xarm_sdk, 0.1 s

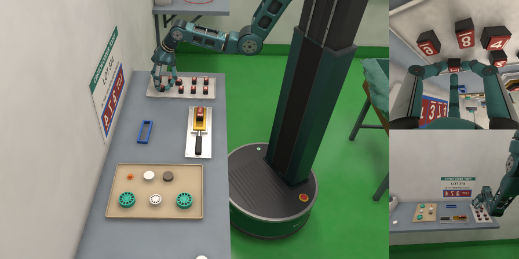R 479 -238 30, 33 29 -90, -25 94 22, 28, tips 0 -24 152, 21 12 153, -15 9 153. Base. Camera 886 803 857, -34 -63 -70, -88 48 0
arm.set_servo_cartesian([479.2, -238.2, 30.3, 166.4, 22.5, -170.7])
arm.set_gripper_position(160)
arm.move_thumb(0.0, -24.2, 152.2)
arm.move_index(21.5, 12.4, 152.6)
arm.move_middle(-15.3, 8.9, 152.5)
base.move(0.0, 0.0, 0.0)

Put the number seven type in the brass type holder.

arm.set_servo_cartesian([479.2, -238.3, 30.3, 166.4, 22.5, -170.7])
arm.set_gripper_position(144)
arm.move_index(21.8, 12.0, 152.5)
arm.move_middle(-11.3, 5.8, 152.5)
